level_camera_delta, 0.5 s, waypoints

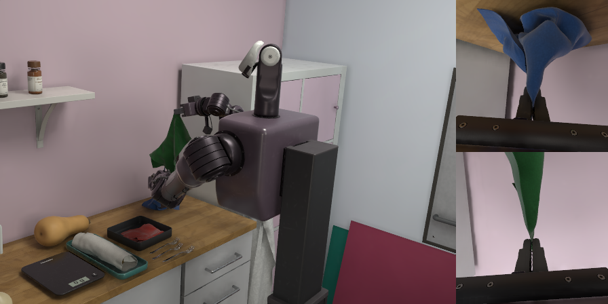R -167 383 1860, -73 28 62, -65 1 -76, 2. L -237 723 1986, -12 38 92, -99 0 -13, 2. Base. Camera 1708, 2 27 96, 100 -6 0

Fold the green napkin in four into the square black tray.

R504475495503499505498 L496519496496499499498 B500500500
